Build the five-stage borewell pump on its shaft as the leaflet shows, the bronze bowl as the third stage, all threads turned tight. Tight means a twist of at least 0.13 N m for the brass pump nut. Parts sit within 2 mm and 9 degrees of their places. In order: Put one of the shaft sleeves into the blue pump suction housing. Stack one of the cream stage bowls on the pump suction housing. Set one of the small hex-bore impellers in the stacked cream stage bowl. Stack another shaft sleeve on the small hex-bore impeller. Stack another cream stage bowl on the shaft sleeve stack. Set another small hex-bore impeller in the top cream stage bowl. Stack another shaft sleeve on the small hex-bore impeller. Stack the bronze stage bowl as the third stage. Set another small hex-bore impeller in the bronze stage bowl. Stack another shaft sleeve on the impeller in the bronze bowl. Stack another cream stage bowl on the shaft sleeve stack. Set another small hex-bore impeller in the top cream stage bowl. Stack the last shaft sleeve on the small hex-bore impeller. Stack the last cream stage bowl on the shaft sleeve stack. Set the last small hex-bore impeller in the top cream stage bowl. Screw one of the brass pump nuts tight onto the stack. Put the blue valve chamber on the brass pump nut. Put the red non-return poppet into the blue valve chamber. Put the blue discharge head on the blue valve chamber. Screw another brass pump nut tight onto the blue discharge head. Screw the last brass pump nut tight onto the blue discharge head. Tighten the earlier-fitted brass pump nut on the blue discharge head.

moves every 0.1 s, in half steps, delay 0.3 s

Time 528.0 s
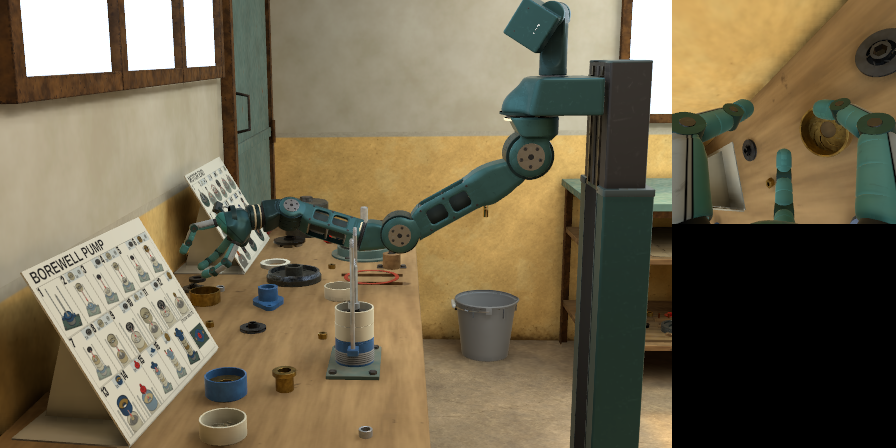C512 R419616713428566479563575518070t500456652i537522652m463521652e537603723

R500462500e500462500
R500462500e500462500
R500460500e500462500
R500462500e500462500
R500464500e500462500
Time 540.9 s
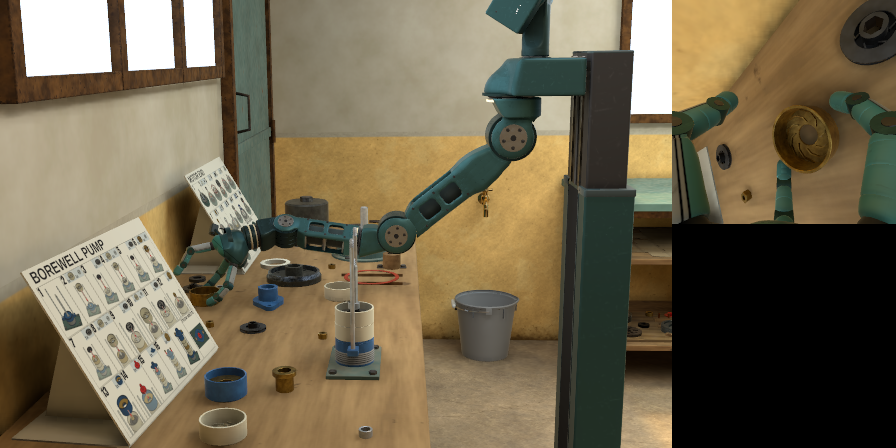C512 R419632714433572480569570520104t500439652i552530652m448530652e535603723

R501502499t500511500i492496500m507496500
Rt500514500i489494500m511494500
Rt500509500i489494500m511494500
Ri496497500m504497500
Rt500504500i499500500m499500500
Rt500504500i493496499m507496499
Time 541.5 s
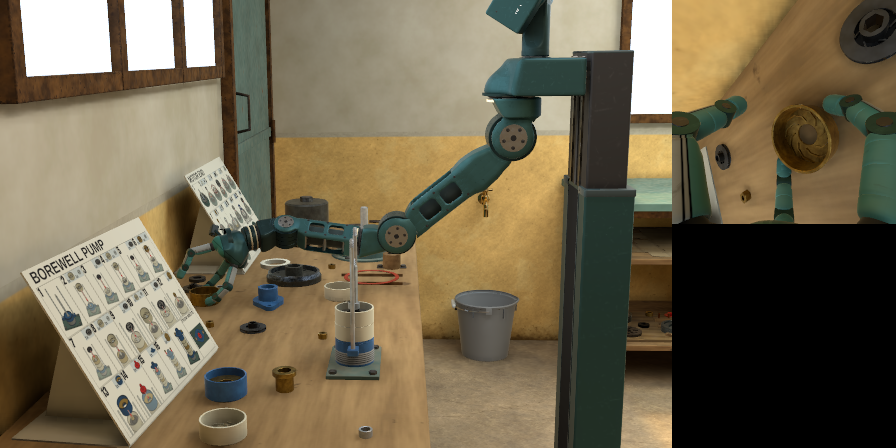C512 R419632714433572480569570520085t500451652i545526652m455526652e535603723

Rt500512498i482490497m518490497
Rt500519495i472484492m528484492
Ri473484492m528484492
Rt500508498i476486493m525485493
Rt500484504i498499500m503499500
R501496501t500483505i497498500m504498500
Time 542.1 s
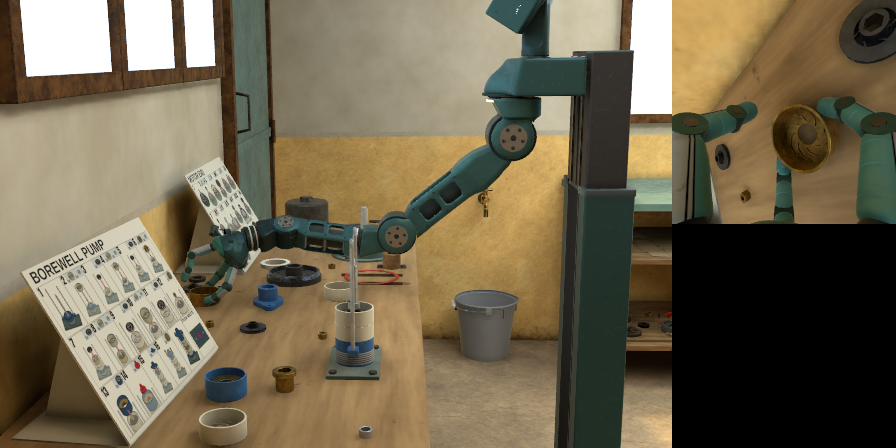C512 R419632714433572480569570520074t500460651i541524652m458524652e535603723

R501490501m505497500
R500484500i495497500m507496500
R500478500t500499500i494497499m508495499
R500482500i493496499
Ri492495499m509495499
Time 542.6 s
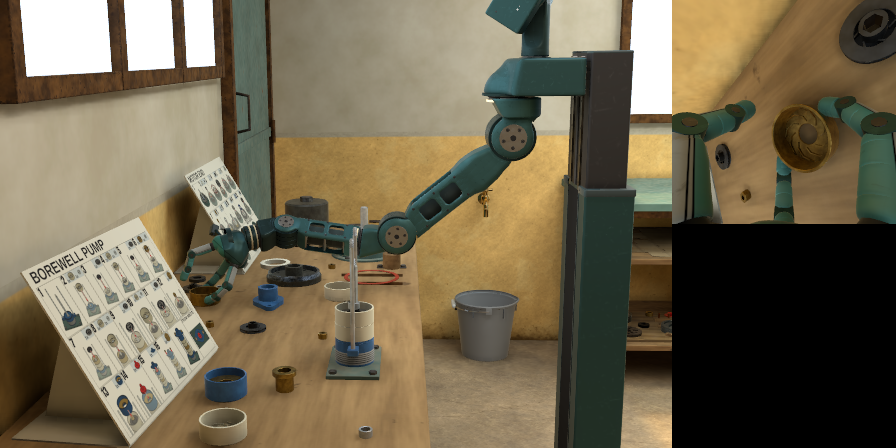C512 R419632714433572480569570520078t500457652i542524653m457525653e535603723

Ri491495499m509495499
Rm510494499
Rt500497500i493496499m508496499
Rt500491500i498499499m502499499
Rt500489500i501500499m499500499
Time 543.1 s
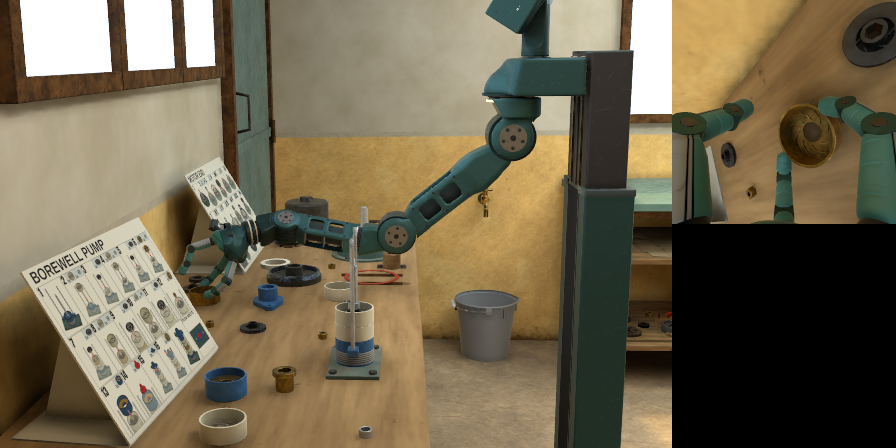C512 R419629714433572480569570520078t500456652i542524653m458524653e535603723

Ri501501499m498501499
Ri502501500m498501500
Ri502501500m497502500
Ri503502500m496502500
Ri503502500m496502500
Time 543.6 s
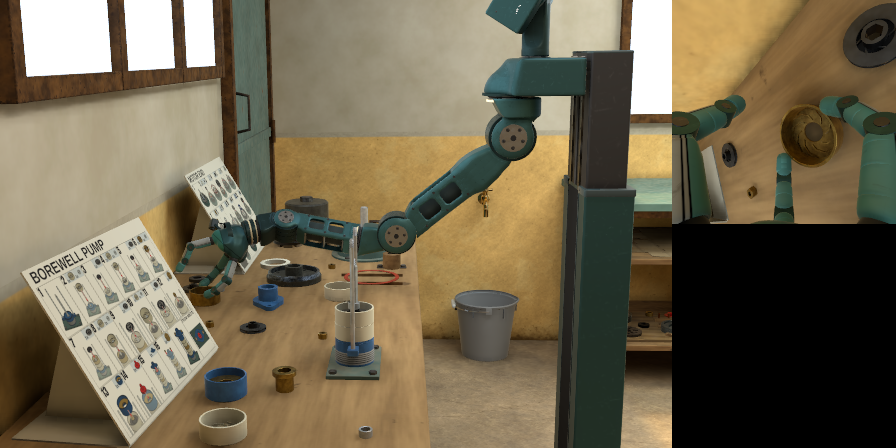C512 R419628714433572480569570520086t500446652i544525652m457525652e535603723

hold
R500504500
R499512501
R499516501
R499518501
R499512501
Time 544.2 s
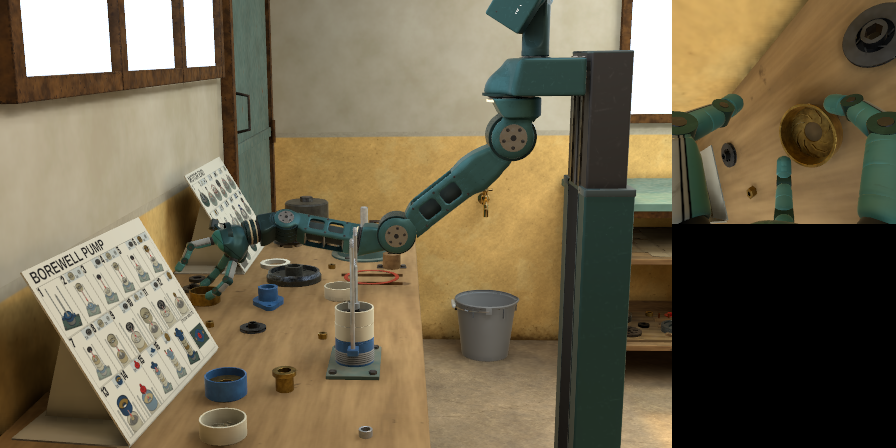C512 R419629714433572480569570520093t500445652i547527652m453527652e535603723

hold
hold
Ri496498500m502499500
Ri491495501m510494501
Ri491495501
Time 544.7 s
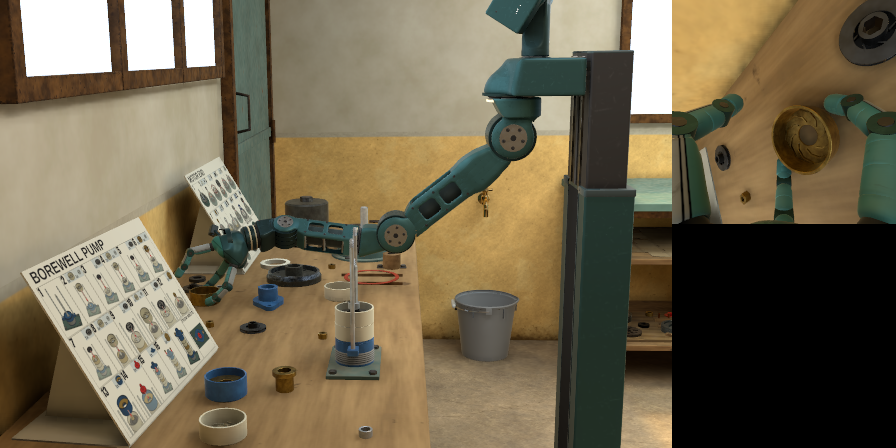C512 R418632714433572480569570520093t500445652i547527652m452527652e535603724

Ri491495501m509495501
Ri490494500m510494500
Rm511494499
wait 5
R499500499
hold
hold
hold
Rt500506500i499500499m501500499
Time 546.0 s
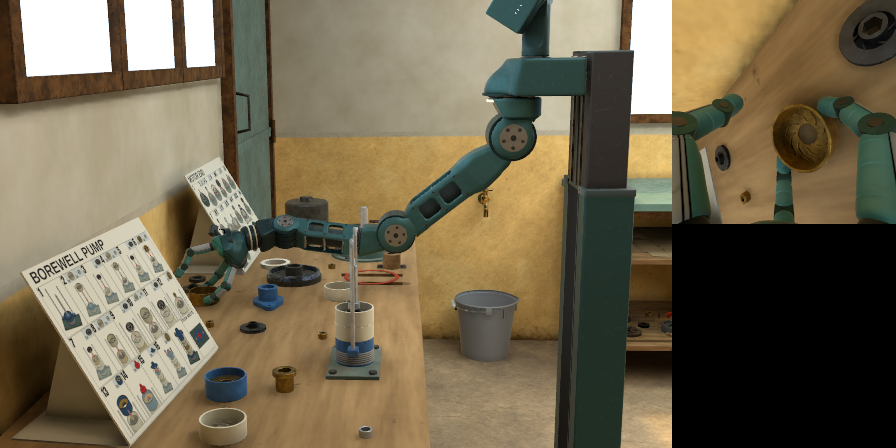C512 R418632714433572480569570520085t500445652i541524654m458524654e535603724

Rt500511500
Rt500512498
Rt500512493i500500499m500500499
Rt500510490m501500499
Rt500503501i492495498m508495498
Rt500506504i481489496m519489496
Rt500512503i471484492m528484492
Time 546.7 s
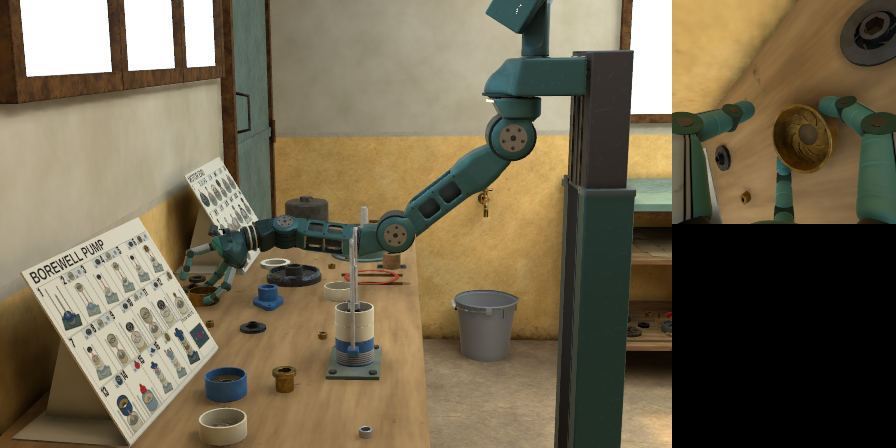C512 R418632714433572480569570520077t500459648i543525653m457525653e535602723

Rt500515497i470483491m529483491
Rt500511497
Rt500504499
hold
hold
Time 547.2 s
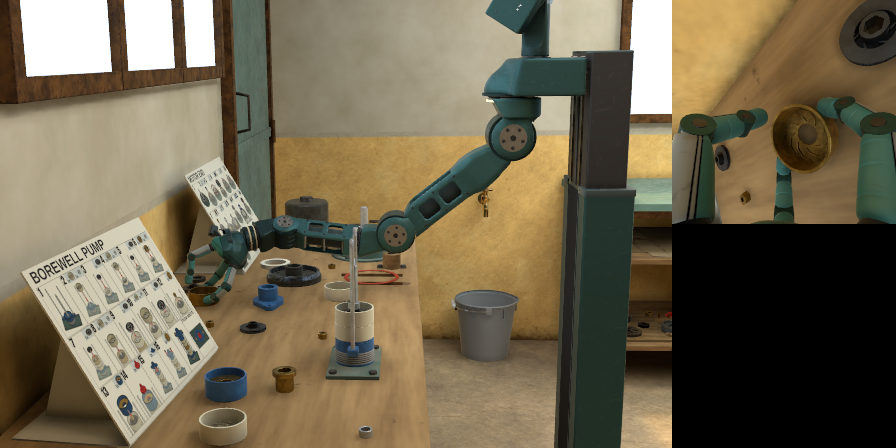C512 R418632714433572480569570520064t500474648i541523652m459524652e535603723

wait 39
R500494500
R500488500
R500480500
R501478501
R501484501
hold
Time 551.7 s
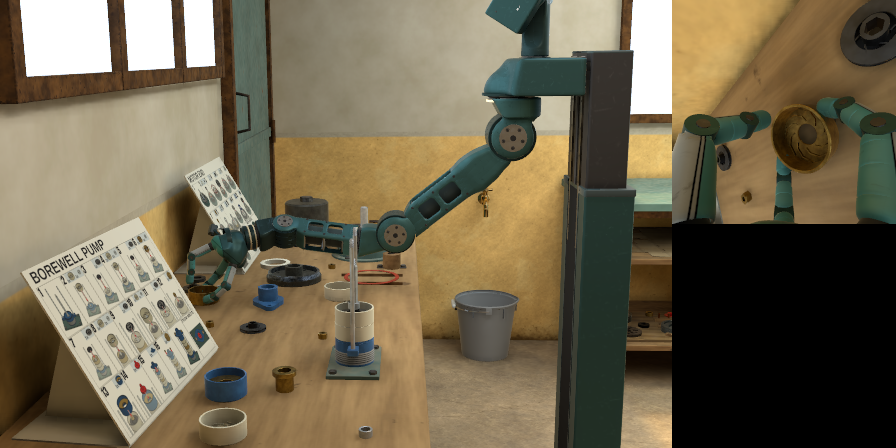C512 R418631714433572480569570520063t500476647i541523652m459524652e535602723

hold
hold
R511468494
R528440489500498500500
R556440480500496500500
